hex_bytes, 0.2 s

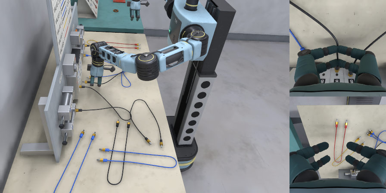R -3 652 1540, 0 100 0, 12 0 -99, 35, tips 19 -26 110, 19 26 110, -19 26 110, -19 -26 110. L -182 805 1004, -12 99 -2, 12 0 -99, 0, tips 19 4 110, 19 -7 110, -19 -5 109, -19 5 109. Base. Camera 842, 7 65 76, 99 -11 0

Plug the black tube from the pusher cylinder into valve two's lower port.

800800800800800800AE8800800800800800800800800800800800800799805809800800800FED800800800800800800800800800800800800800800800
